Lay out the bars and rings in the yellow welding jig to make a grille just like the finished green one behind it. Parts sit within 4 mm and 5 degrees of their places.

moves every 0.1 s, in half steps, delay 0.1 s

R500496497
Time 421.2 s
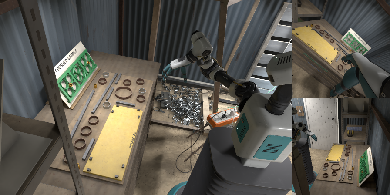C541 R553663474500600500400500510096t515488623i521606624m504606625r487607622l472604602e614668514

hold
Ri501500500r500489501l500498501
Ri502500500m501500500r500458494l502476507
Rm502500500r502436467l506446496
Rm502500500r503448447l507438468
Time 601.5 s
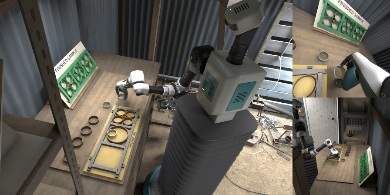C541 R480718495499600500425499567029t515516624i516576626m506545563r490542556l478542551e570702499

B511545500
Rt502518497i501482496r500501500 B513554500
B514560500
B514562500
B514562500
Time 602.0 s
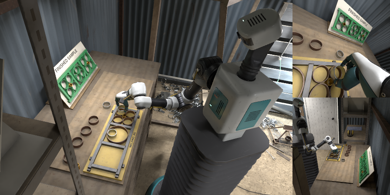C541 R483717466498600501426498567029t516516624i514576625m506545563r490543556l478542551e572702473

B514559501
B512553501
B510544500
B508533500
B505521500
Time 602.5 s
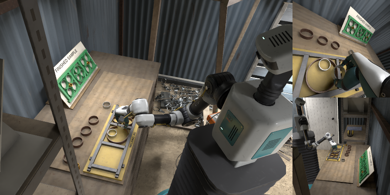C541 R485717437499600501426498567029t516516624i514575625m506545563r490543556l478542551e575702445

hold
hold
Rt500519497
hold
hold
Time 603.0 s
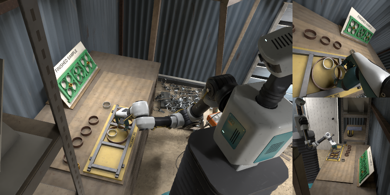C541 R485718435499600500425499567029t516516624i514575625m506545563r490543556l478542551e575702439

hold
hold
hold
hold
hold
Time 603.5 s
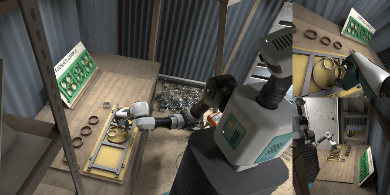C541 R485717434498600501425498567029t515516624i514576625m506545563r490543556l478542551e575702439

hold
hold
Rt499519497
hold
hold
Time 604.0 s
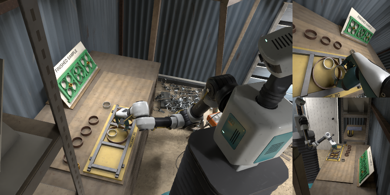C541 R485718434499600501425498567029t515516624i514575625m506545563r490543556l478542551e575702439

R501504499
R501512499
R502516496
R502516496
R502514496501500499500
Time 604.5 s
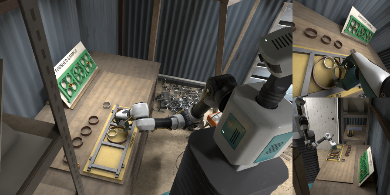C541 R486721434499600501425498567029t514516624i514576625m506545563r490543556l478542551e577702438

R500514497
R499514499
R500518500
R500518500
R497516500
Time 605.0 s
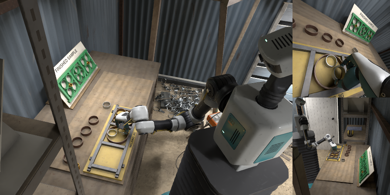C541 R486725434499600501425499567029t514516624i514576625m506545563r490543556l478542551e578703437

R497510500
R499506499
Rt502519497
hold
hold
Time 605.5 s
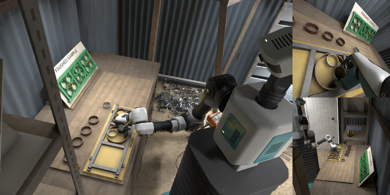C541 R485728435499600501425499567029t514516624i514576625m506545563r490543556l478542551e579703437

R501498499t501510499i502491499
R501500499t499500500i500499500
Rt500498500i500502500
Rt499496500i499504500
Rt500497500i500504500
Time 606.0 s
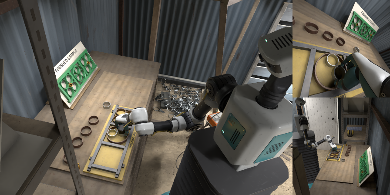C541 R485728435499600501425499567033t514514625i514578625m506545563r490543556l478542551e579703437

hold
Rm500499503r500499502l500499501
R500496497
R500484497
R499470499t500497500i500503500m500500503r500500502l500500501
R494462508t501497500m500499505r500500503l501498503
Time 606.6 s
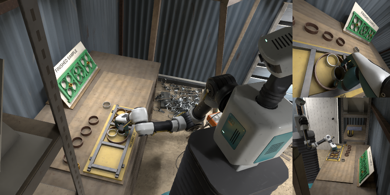C541 R485727435499600501425499567035t514512625i514581625m506544565r490542558l478541552e579703437

R488466522500502500500t501499500m500500506r500500504l501498505
R475478546500506500500m500500506r500498506l500500504
R463488568500512500500m500500504r500498504l500500503
R454496588500514500500r500498503l501499502
R450498596500516500500m500500501r500500502l501499503
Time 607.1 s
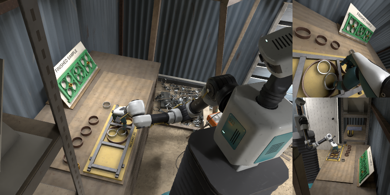C541 R481721443499600501428498570038t515510625i514583625m506544573r490541564l478540557e573697448

R447496602500518500500l500500502
R446494600501518501500l500500501
R445494602501516501500
R448496599501514501500
R452496592501512501500
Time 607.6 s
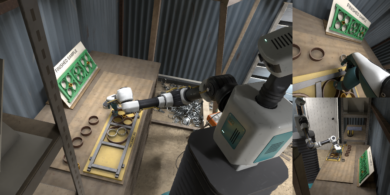C541 R467721468500600501439499579038t515510625i514584625m506544574r490540566l478539559e562684463

R457498582501508501500
R465504565501506501500
R476512547
R486514526
R494510511
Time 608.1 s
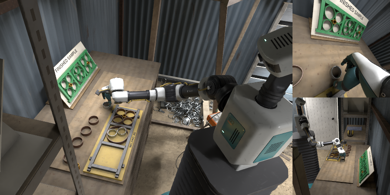C541 R457722488499600501445499583038t515510625i514584625m506544574r490540566l479539559e553679464

R500504503
R501500499
hold
hold
R501500499
R503508497500502500500
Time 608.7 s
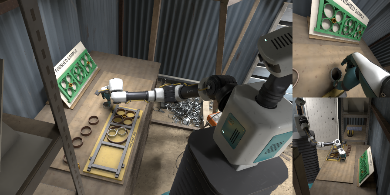C541 R456724489499600501444498583038t515510625i514584625m506544574r490540566l479539559e552680463

R503518497
R503526497
R503526497
R501518499
R501508499t500511500i500488500
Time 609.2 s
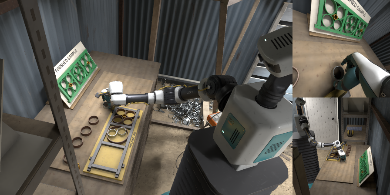C541 R457729489499600501445498584038t515510625i514584625m506544574r490540566l479539559e552682460

R501502499
Rt500510500
R501498499t500502499i501497499
Rt501508498i502491498m500500497r500500497l500501498
Rt501515497i502484497l501500497
Rm500500497l501501497
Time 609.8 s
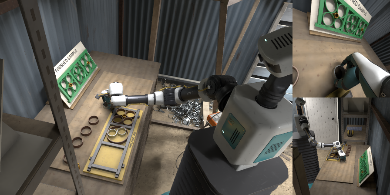C541 R457731489499600501445498584029t515516624i515577625m506544573r490540566l479539559e552682459

R503494497t501518497i502482497m500500497r500500497l501501497
R504484493500496500500m500500497
R506468486500490500500m500500497r500500497l500500498
R512448469500478500500m500500497r500500497l500500498
R521436450500466500500
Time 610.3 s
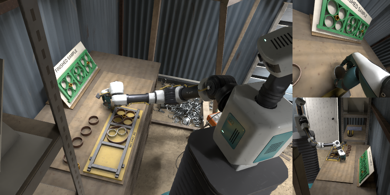C541 R457728488499600501442498581028t515516624i515575625m506544568r490540561l479540554e554682461

R530442427500452500500m500500497r500501497l500501498
R537458411500446500500
R540476399500442500500m500500497l500501498
R540488394499440499500m500501498r499501498
R540494394499440499500
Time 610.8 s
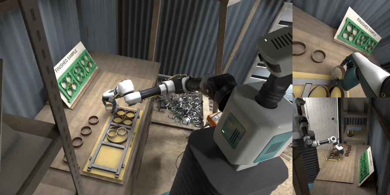C541 R465718469498600502414497550028t515516624i515575625m506544564r491541557l479541552e565672476

R539496395499440499500
R538498398497440500500
R537498396497440500500
R537498396499444499500
R536496398500446500500
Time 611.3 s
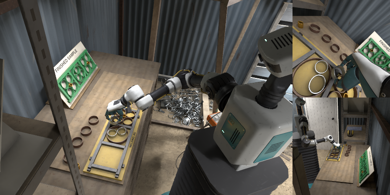C541 R474718444498600500400498502029t515516624i515575625m506545563r490542556l478541551e571666482

R532498409500454500500
R528502422500464500500
R522508438497476500500
R514514454497484500500
R508514473500492500500
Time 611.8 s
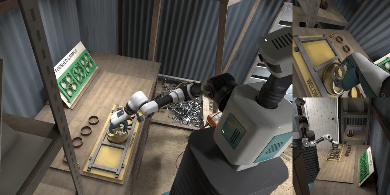C541 R482719425498600500404498471029t515516624i515575625m506545563r490542556l478541551e575680472

R503510486
R502504493
hold
R500498497
hold
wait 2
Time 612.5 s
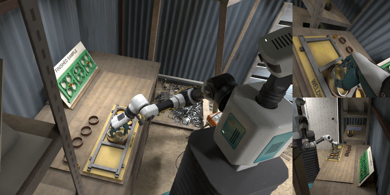C541 R482721422498600500405498469029t515516624i515575625m506545563r490542556l478541551e577686466

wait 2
R500500497
R499504499
R499504499
R499504499
R499502496
R499504496
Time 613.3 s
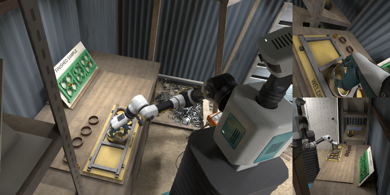C541 R482723422498600500405498469029t515516624i515575625m506545563r490542556l478541551e577687465

R500508497
R501514499
R503516497
R500516497
R499510496
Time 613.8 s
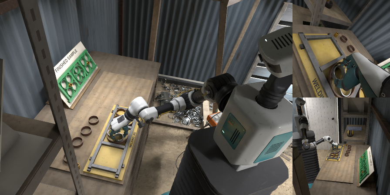C541 R482726422498600500405498469029t515516624i515575625m506545563r490542556l478541551e578689463

R499506496t502518497r500501500
R500500497
hold
hold
R500498497t501509499i501491499
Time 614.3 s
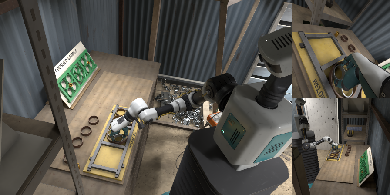C541 R482728422498600500405498469029t515516624i515575625m506545563r490543556l478541551e579690461

R500500497t499500500i500500501
Rt500498500i500502500
Rt500496500i500503500
hold
hold
Rt499500500i500502500m500499505r500498504l501498502
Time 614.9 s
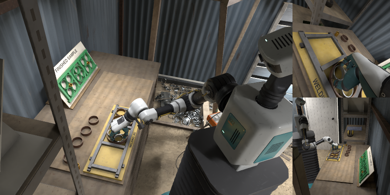C541 R482728422498600500405498469035t515512624i515579626m506545563r490543556l478541551e579691461

R501496499m500500506r500499504l500498505
R501484499t500501500m500500506r500497504l501498505
R499472499m500500506r500499505l500499503
R491466503500506500500m500499505r500499505l500500502
R483468511499514499500t500494500i500506500m500499504r500501503l500500502
